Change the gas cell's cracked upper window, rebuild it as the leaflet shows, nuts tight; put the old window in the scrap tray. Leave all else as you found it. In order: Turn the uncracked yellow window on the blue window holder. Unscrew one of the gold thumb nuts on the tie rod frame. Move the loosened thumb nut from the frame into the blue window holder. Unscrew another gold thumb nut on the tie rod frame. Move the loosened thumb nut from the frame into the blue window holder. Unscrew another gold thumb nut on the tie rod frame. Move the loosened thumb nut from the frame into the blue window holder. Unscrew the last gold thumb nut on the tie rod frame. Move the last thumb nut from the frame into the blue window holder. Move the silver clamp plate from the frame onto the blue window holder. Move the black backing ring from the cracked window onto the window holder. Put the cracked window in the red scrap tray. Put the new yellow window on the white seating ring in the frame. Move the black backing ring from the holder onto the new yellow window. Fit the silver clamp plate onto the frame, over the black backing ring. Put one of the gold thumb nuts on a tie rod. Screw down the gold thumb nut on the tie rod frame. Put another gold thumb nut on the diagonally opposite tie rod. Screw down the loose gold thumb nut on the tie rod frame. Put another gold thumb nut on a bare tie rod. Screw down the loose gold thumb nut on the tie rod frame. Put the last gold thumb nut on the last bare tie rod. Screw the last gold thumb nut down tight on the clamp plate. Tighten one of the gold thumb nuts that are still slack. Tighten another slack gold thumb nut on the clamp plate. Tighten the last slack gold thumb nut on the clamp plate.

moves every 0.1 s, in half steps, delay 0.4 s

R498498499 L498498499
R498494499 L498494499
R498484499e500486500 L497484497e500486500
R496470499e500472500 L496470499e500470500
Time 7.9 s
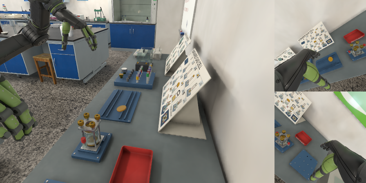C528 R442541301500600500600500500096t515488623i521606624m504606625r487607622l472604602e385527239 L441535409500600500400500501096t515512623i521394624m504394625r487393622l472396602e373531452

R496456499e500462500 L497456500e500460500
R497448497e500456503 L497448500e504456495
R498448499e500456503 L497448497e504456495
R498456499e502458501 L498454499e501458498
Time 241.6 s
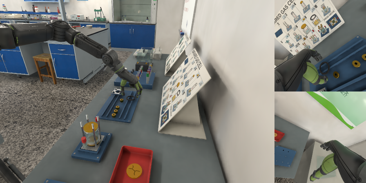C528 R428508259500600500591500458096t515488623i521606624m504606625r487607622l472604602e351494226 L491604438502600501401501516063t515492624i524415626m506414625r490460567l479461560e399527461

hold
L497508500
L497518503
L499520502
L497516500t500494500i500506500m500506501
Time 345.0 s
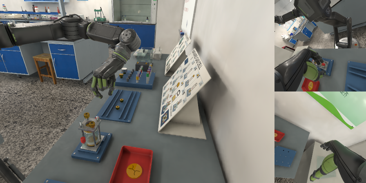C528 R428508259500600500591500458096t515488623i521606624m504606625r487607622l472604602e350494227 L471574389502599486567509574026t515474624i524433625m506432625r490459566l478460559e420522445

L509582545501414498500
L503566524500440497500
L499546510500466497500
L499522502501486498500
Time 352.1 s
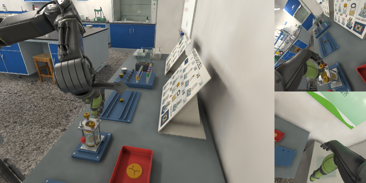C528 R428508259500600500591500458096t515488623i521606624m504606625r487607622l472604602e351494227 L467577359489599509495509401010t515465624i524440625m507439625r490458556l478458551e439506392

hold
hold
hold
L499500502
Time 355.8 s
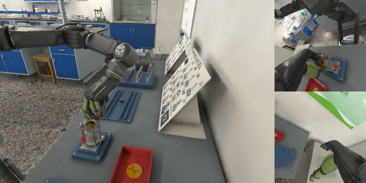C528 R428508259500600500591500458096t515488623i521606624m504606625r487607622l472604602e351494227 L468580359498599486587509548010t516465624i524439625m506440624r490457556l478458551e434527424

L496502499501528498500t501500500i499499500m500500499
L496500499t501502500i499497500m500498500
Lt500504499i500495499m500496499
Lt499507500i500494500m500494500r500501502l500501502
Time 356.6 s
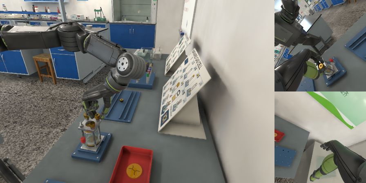C528 R428508259500600500591500458096t515488623i521606624m504606625r487607622l472604602e351494227 L468581359489599491596508473019t516469624i525434625m506435625r490458556l478458551e441523399

Lr500499503l500500502
Lr500500502
Lr500500502
Ll501500501
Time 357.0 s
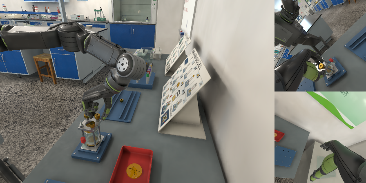C528 R428508259500600500591500458096t515488623i521606624m504606625r487607622l472604602e351494227 L468581359489599491596508473025t515473624i524433625m506433625r490460563l478460557e441523399

Lr500500501
L496496502500496500500
L496494502502474501500l500501501
Re504502501 L496492502500448500500e495500533
L496492505500420500500e488496566
Re500498500 L495492506500400500500e477498597
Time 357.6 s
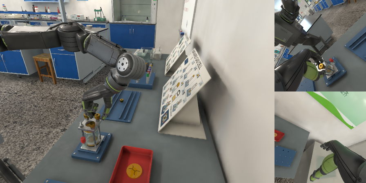C528 R428508259500600500591500458096t515488623i521606624m504606625r487607622l472604602e351494227 L468580359489599491596508474025t515473624i524433625m506433625r490459566l479460559e441523400

L495492506498390499500e466502613
L495492503498388499500e453496615
L493496502497388500500e446498609
L493496499497390500500
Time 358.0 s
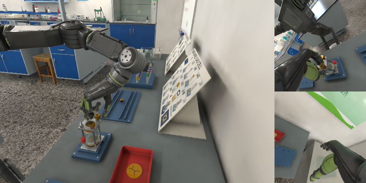C528 R428508259500600500591500458096t515488623i521606624m504606625r487607622l472604602e351494227 L468580359495599488595509529025t515473624i524433625m506433625r490460566l478461560e438523414

L494496498498402499500
L494496498498412499500e453488557
L497496497498422499500
L497496497498432499500
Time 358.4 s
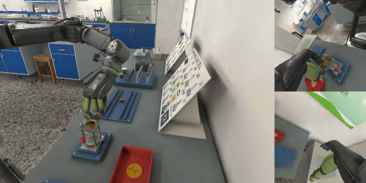C528 R428508259500600500591500458096t515488623i521606624m504606625r487607622l472604602e351494227 L467579360506599488542508590025t515473624i524433625m506433625r490460566l478461560e426522437

L494498498498438499500
L494496498500442500500
L494498498500442500500
L497498497500438500500
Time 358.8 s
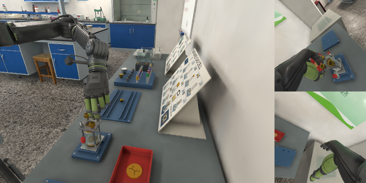C528 R428508259500600500591500458096t515488623i521606624m504606625r487607622l472604602e351494226 L467579360511599494484508598025t515473624i524433625m506433625r490460566l478461560e418520447

L498496496500438500500
L498496496500436497500
L498496496500426497500
L498496496500414500500
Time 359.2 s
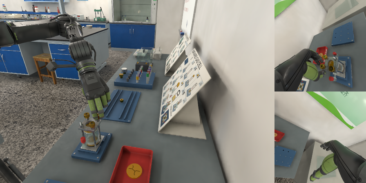C528 R428508259500600500591500458096t515488623i521606624m504606625r487607622l472604602e351494226 L467579360513599499448508585025t515473624i524433625m506433625r490460566l478461560e416520448

L498496496500406500500e560484415
L501498496500396500500
L503498497503390500500e562488382
L500498497503388500500
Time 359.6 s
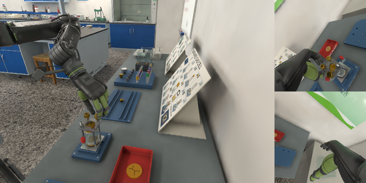C528 R428508259500600500591500458096t515488623i521606624m504606625r487607622l472604602e351494226 L467579360511599506409508540025t515473624i524433625m506433625r490460566l478461560e423519441

L497498497502388501500e537472381
L496502499503388503500e521440384
L500498500503388503500e510444390
L502500501502388501500e505470409
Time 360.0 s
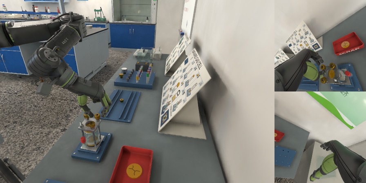C528 R428508259500600500591500458096t515488623i521606624m504606625r487607622l472604602e351494227 L467579359504599513408509462025t515473624i524433625m506433625r490460566l478461560e436517418

L500500503500406500500t500495500i500504500m500504500e502490436
L499500502500440500500
L499500502500470500500t500495500i500504500m500504500
Lt500496500i500504500m500504500
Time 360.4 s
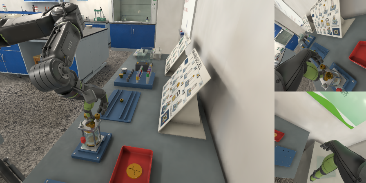C528 R428508259500600500591500458096t515488623i521606624m504606625r487607622l472604602e351494227 L467580359492599512467508406025t515473624i524433625m506433625r490460566l478461560e439508396

Lt500501500i500504500m500504500
Li500504500m500504500
Lt500497499i500501500m501500500
Lt501490498i499503499m500502499r500500499l501500499
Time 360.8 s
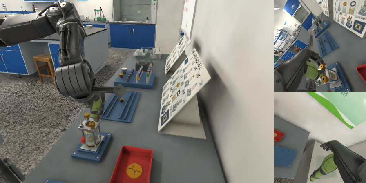C528 R428508259500600500591500458096t515488623i521606624m504606625r487607622l472604602e351494227 L467580359489599509496509400016t515469625i524438625m506438625r490460566l478461560e440508392

Lt501484496i499506498m500505498r500500497l501500497
L500500500t502482494i499508497m499507496
Lr500500497l501500497
Lt502483495i498509497m500508497r500500497l501499497
hold
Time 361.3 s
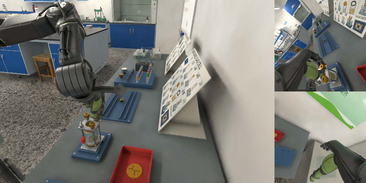C528 R428508259500600500591500458096t515488623i521606624m504606625r487607622l472604602e351494227 L467580359489599509495509400012t515467624i524440625m506441625r490460565l479461558e440508392

Lr500500497l500500498
L499498502500504500500t503483494l500500498
L499500502500528500500r500499497l500500498
L499500502500556500500
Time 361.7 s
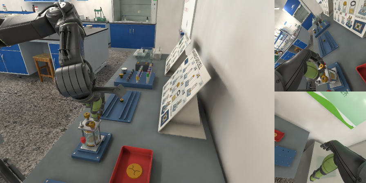C528 R428508259500600500591500458096t515488623i521606624m504606625r487607622l472604602e351494227 L467580359489599509495509400010t514466624i524440625m506441625r490460561l479460555e440509392

L496498502500586500500
L495500503500606500500r500499498l500499499e488472556
L495500503500614500500
L495500503500616500500e482502598
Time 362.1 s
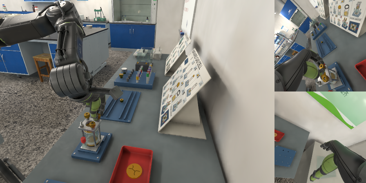C528 R428508259500600500591500458096t515488623i521606624m504606625r487607622l472604602e351494227 L467580359491599511475509404010t515466624i524440625m506441625r490459558l479460552e439507394

L496500502500616500500r499499499l500499499e475536627
L497500503497616500500
L497500503497614500500e444548632
L497498503500610500500
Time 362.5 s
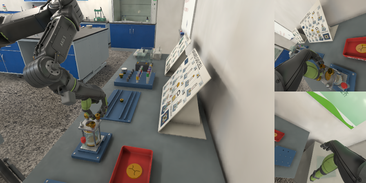C528 R428508259500600500591500458096t515488623i521606624m504606625r487607622l472604602e351494227 L467580359502599514411508455010t516466624i524440625m506442625r490458556l479459551e436504411

L497498503500594497500
L497500503498578499500t500484495r500499500
L497500503499568502500
L497500503499564502500
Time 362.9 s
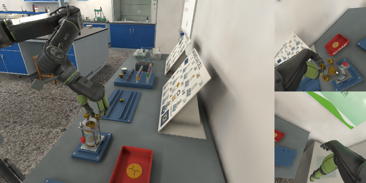C528 R428508259500600500591500458096t515488623i521606624m504606625r487607622l472604602e351494227 L467581360510599508404507528010t516466624i524440625m506442625r490458556l478459551e428511432

L500500503499558502500
L500500503500554500500
L499498502500554500500e504516498
L499500502500556500500e508530497
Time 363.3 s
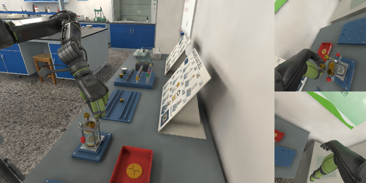C528 R428508259500600500591500458096t515488623i521606624m504606625r487607622l472604602e351494227 L467581360513599500441508580010t515466624i524440625m506442625r490457556l478458551e417516447

L499500502500562500500e517532486
L499498502500568500500e527532475
Re500502500 L499498502498574499500e533534465
L500500500498588499500
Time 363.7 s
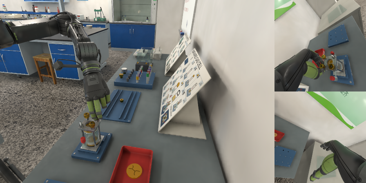C528 R428508259500600500591500458096t515488623i521606624m504606625r487607622l472604602e351494227 L467580360512599495473508596010t515466624i524440625m506442625r490457556l478458551e417517447

L500500500501606498500
L501500498501616498500
L500500497500618500500
L500500497501618498500e550496374
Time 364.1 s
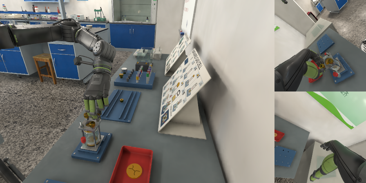C528 R428508259500600500591500458096t515488623i521606624m504606625r487607622l472604602e351494227 L468580360508599489525509596010t515466624i524440625m506441625r490457556l478458551e421524443

L500500497503616497500
L500498497504600498500e526486393
L498498499503580500500t500486495i499508497m499506497e514480417
L498498499503550497500t500494498i499503499m500502499
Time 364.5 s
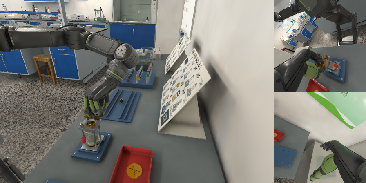C528 R428508259500600500591500458096t515488623i521606624m504606625r487607622l472604602e351494227 L468580359495599485594510533010t515466624i524440625m506442625r490457556l478459551e437527416

L500498500503522497500t500501500i500499500m500499500e501486474
L499498502t500503500i500497500m501497500
Lt500504500i500495500m500495500
Lt500507500i500494500m500493500r500502503l500501503
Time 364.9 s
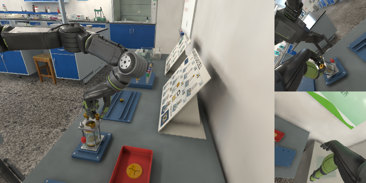C528 R428508259500600500591500458096t515488623i521606624m504606625r487607622l472604602e351494227 L467580359488599490597509476011t515466624i524440625m506442625r490457556l478459551e441524400

Lt500505500i500496500m500494500r500503504
Li500499500m500497500r500502507l501502506
L497498500500498500500l500501504
L497496503500482500500r500501503l500500502
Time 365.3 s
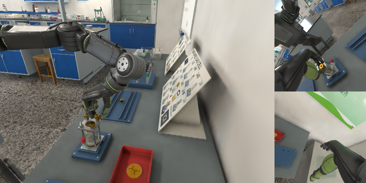C528 R428508259500600500591500458096t515488623i521606624m504606625r487607622l472604602e351494227 L468580359488599491596509473021t515471624i524434625m506436625r490457557l478459551e441523399

L496492505500458500500r500500502l500500502
L496490505500428500500r500500502
Re502500501 L496492505500404500500t500499500r500500502e481498589
L495494506500392500500l501500501e468492607
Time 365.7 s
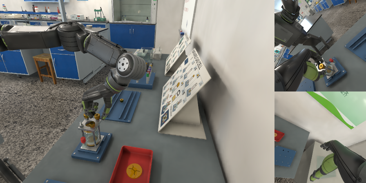C528 R428508259500600500591500458096t515488623i521606624m504606625r487607622l472604602e351494227 L468580359489599491597509478026t515474624i524433625m506433625r490460563l478460557e441523400

L495494503498388499500r500500501l501500501e456494615
L494494500498388499500
L493496499497388500500l500500501
L494496498498398499500
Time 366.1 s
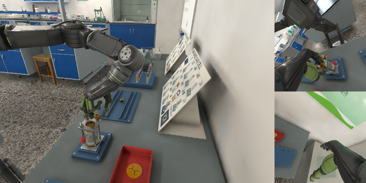C528 R428508259500600500591500458096t515488623i521606624m504606625r487607622l472604602e351494227 L468579360497599487590509543025t515473624i524433625m506433625r490460565l478461558e436523418

L494498498498410499500e452488562
L494496498498418499500
L496496499498430499500
L496500499498438499500
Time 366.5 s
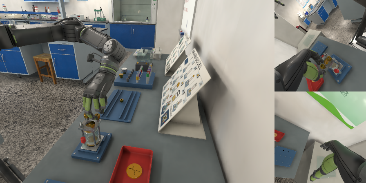C528 R428508259500600500591500458096t515488623i521606624m504606625r487607622l472604602e351494227 L467579360507599489531508595025t515473624i524433625m506433625r490460566l479461559e424523440

L495496496498440499500e487490512
L494496495500442500500
L495496496500440500500
L497498497500438500500
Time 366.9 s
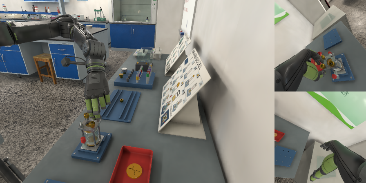C528 R428508259500600500591500458096t515488623i521606624m504606625r487607622l472604602e351493226 L467579360512599495476508597025t515473624i524433625m506433625r490460566l478461560e417520448

L498498499500438500500
L500496497501430498500
L498496496501418498500
L500496494498408499500
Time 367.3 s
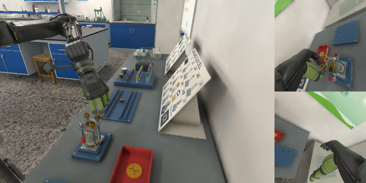C528 R428508259500600500591500458096t515488623i521606624m504606625r487607622l472604602e351494226 L467579360513599501437508577025t515473624i524433625m506433625r490460566l478461560e417519448

L500498494500398500500e565488400
L498498496500392500500
L500496497503388500500e555494381
L498500499503388503500e542480381
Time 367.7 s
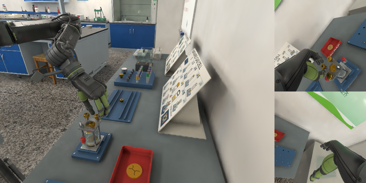C528 R428508259500600500591500458096t515488623i521606624m504606625r487607622l472604602e351493226 L467579360511599508404508528025t515473624i524433625m506433625r490460566l478461560e426519438

L497502497503388503500e528462384
L498500499503388500500e515448388
L499502502503388500500e505454399
L500500503502398501500t500495500i500505500m500505500e502478425
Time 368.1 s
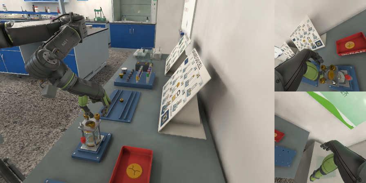C528 R428508259500600500591500458096t515488623i521606624m504606625r487607622l472604602e351494227 L467579359503599513410508458025t515473624i524433625m506433625r490460566l478461560e435517420

L500500500499430502500
L499500502500462500500i500506500m500505500
Lt499496500i500506500m500505500
L499498502t499501500i500506500m500505500
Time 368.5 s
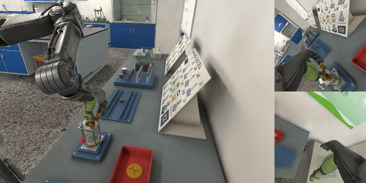C528 R428508259500600500591500458096t515488623i521606624m504606625r487607622l472604602e351494227 L467580359491599511479509403023t515472624i524434626m506434625r490460566l478461560e440508394

Li500502500m500505500
Lt501493498i499503499m500501499r500500499
L497500500499508502500t502485496i498505498m500503498r500500497l500500497
L496500499499534502500t502484495i498506497m499504497l501500497
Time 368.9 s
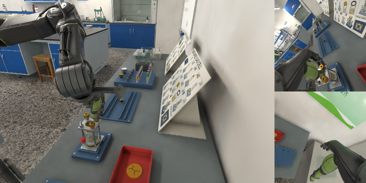C528 R428508259500600500591500458096t515488623i521606624m504606625r487607622l472604602e351494227 L467580359490599509495509401014t515469625i524441626m506440626r490460566l478461560e440509392

L496498499500562500500t501487497r500500497
L496498502498590499500i499508497m500505498r500500497l501499498e491474537
L496498502498608499500t500487496i499510497m500505498l501499498
L495498503500614500500t500485495m500506498r500500497l500500498
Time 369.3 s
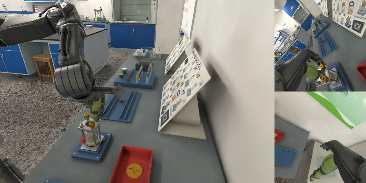C528 R428508259500600500591500458096t515488623i521606624m504606625r487607622l472604602e351494227 L467580359489599510490509401012t515467624i524441626m506441625r490460564l478461558e440509393

L495498503500616500500t501483494i498510497m500507497r500500497l500500498e480508602
L497498503500616500500l500500498e472536624
L497498503498616499500i497511496r500499497l500499498
L496498505498614499500t500484495l500499498e442552632
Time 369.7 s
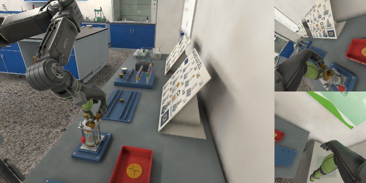C528 R428508259500600500591500458096t515488623i521606624m504606625r487607622l472604602e351494227 L467581359500599514421508440010t516466624i525441626m506441625r490460561l479460555e437503406

L498498506498608499500
L498498506498590499500
L499498504499574502500r500498499l500499499
L499498502500566503500
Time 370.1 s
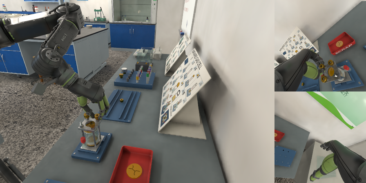C528 R428508259500600500591500458096t515488623i521606624m504606625r487607622l472604602e351494227 L467581359510599509403508522010t516466624i524440626m506441625r490459557l478459552e428512433

L500498503499562502500e483496517
L500498503497558500500
L500498503498554499500e497510503
L500498503500552500500e504524498
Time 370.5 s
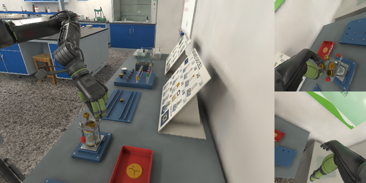C528 R428508259500600500591500458096t515488623i521606624m504606625r487607622l472604602e351494226 L467581360513599502434507575010t515466624i524441626m506441625r490458556l478458551e418516446

L500498503500556500500e511530494
L499498502500564500500e520530483
L500498500500570500500e527532475
Re503504500 L500498500498576499500e534536463
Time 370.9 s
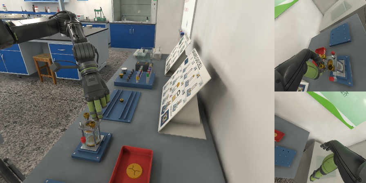C528 R428508259500600500591500458096t515488623i521606624m504606625r487607622l472604602e351494227 L467581360512599495470508595010t515466624i524441626m506441625r490457556l478458551e417518448

L500498500498592499500
L500498500500608500500
L501498498501616498500
L501498498501618498500e561504378
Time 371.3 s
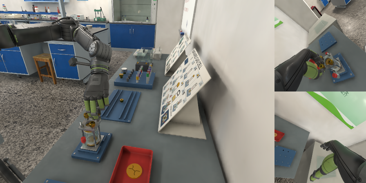C528 R428508259500600500591500458096t515488623i521606624m504606625r487607622l472604602e351494227 L467581360509599489520509598010t515466624i524441626m506441625r490457556l478458551e422525443

L500498497503618500500e553488369
L500498497503616500500
L500496497503598500500
L498498499504574498500t501488496i499508497m500505498e513486427
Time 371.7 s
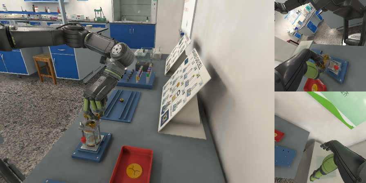C528 R428508259500600500591500458096t515488623i521606624m504606625r487607622l472604602e351494227 L468581360500599485580509559010t515466624i524441626m506441625r490457556l478458551e432527428

L497498500504544498500t500496499i500503499m500502499
Re500500500 L496496502501518498500t500501500i500499500m500499500e503486479
L497498503501504498500t500503500i499497500m500497500
Lt500504500i500495500m500495500
